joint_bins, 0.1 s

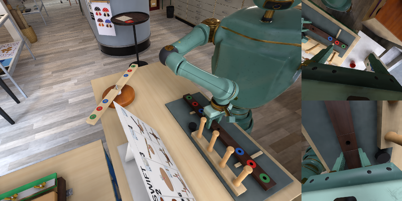R joints 97 8 -96 101 -128 102 -8, 418 29 28, 0 -1 -100, 94 -34 0, 39. L joints 147 65 -108 112 164 -131 95, 421 326 277, 0 0 -100, 0 100 0, 110. Torso joints 241. Base. Camera 918 186 625, -48 -55 -69, -72 69 -5

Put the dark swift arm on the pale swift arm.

134 132 131 135 133 131 125 0 128 128 128 128 128 128 128 255 128 128 128 128
